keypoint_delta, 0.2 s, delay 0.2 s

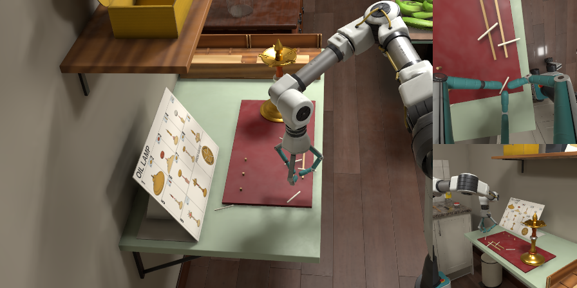R 128 1257 1261, 1 100 2, 64 1 -77, 13, tips 0 -13 167, 11 7 167, -11 7 167. Base. Camera 2134, -6 65 76, 100 10 0

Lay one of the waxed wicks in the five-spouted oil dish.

R499540482493500498503500494t500499500i501501500m500500500 B500500500
